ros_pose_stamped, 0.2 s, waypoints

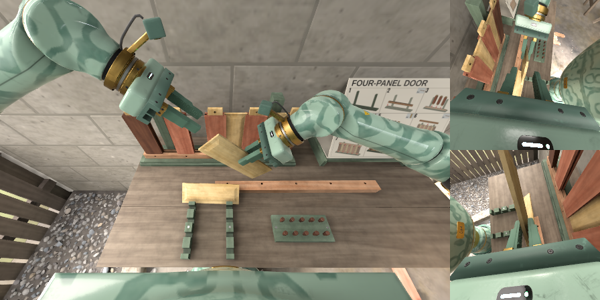R 391 -51 257, 0 69 -72, 100 0 0, 13. L 395 63 390, 1 -70 -71, -100 0 -1, 33. Base. Head 0 51. Camera 143 0 603, 62 0 -78, 0 -100 0
right_pose: {position: {x: 0.3906, y: -0.0513, z: 0.2573}, orientation: {x: -0.655, y: -0.658, z: -0.263, w: 0.264}}
right_gripper: {position: 0.0132}
left_pose: {position: {x: 0.3951, y: 0.0634, z: 0.3896}, orientation: {x: 0.654, y: -0.654, z: 0.271, w: 0.267}}
left_gripper: {position: 0.0332}
base: {forward: 0.0000, left: 0.0000, turn_left: 0.000}
head: {pan: -0.001, tilt: 0.898}

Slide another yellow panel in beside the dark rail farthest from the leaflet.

right_pose: {position: {x: 0.3930, y: -0.0535, z: 0.2597}, orientation: {x: -0.655, y: -0.652, z: -0.270, w: 0.269}}
right_gripper: {position: 0.0002}
left_pose: {position: {x: 0.3948, y: 0.0634, z: 0.3899}, orientation: {x: 0.654, y: -0.654, z: 0.272, w: 0.267}}
head: {pan: -0.004, tilt: 0.896}
